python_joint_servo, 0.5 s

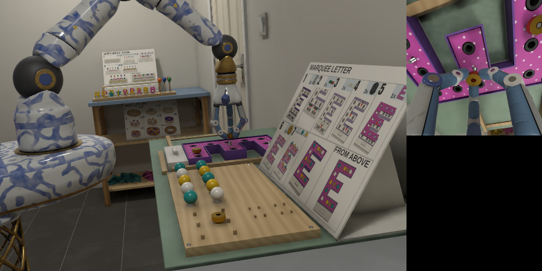R joints -6 42 -21 93 18 48 -133, 560 -77 49, 0 0 -100, -35 94 0, 20, tips 0 -18 146, 15 8 145, -16 8 146. Torso joints 516. Base. Camera -128 -1035 304, 51 83 -21, 84 -54 -7
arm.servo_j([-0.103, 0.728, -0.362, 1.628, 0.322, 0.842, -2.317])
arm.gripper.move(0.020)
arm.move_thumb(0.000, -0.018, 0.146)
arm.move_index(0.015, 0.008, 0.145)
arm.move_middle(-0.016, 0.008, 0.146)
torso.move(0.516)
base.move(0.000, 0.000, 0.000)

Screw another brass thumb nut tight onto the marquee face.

arm.servo_j([-0.100, 0.724, -0.362, 1.636, 0.323, 0.837, -2.319])
arm.gripper.move(0.005)
arm.move_thumb(0.000, -0.011, 0.142)
arm.move_index(0.006, 0.003, 0.141)
arm.move_middle(-0.005, 0.002, 0.141)
